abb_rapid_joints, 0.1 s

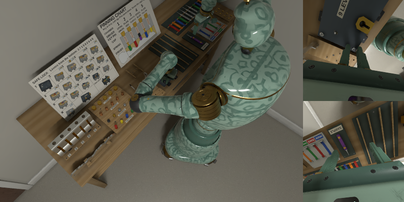R joints 119 69 -118 126 -116 97 -144, 370 -306 1048, 0 0 -100, 17 99 0, 83. L joints 64 26 -83 116 101 -118 -130, 346 65 915, 0 0 -100, -97 -24 0, 18. Torso joints 378. Base. Camera 28 653 1950, 25 -37 -89, -78 -63 4
T_ROB_R: MoveAbsJ [118.8,68.5,-117.6,126.3,-115.8,97.0,-144.1], vmax, fine, tool0;
T_ROB_R: g_MoveTo 82.9;
T_ROB_L: MoveAbsJ [63.6,25.8,-82.5,116.1,101.4,-118.1,-129.6], vmax, fine, tool0;
T_ROB_L: g_MoveTo 18.2;
Set_torso [377.9];
Set_base [0.0,0.0,0.0];

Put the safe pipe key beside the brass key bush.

T_ROB_L: MoveAbsJ [64.4,25.9,-82.7,116.5,102.3,-118.3,-128.0], vmax, fine, tool0;
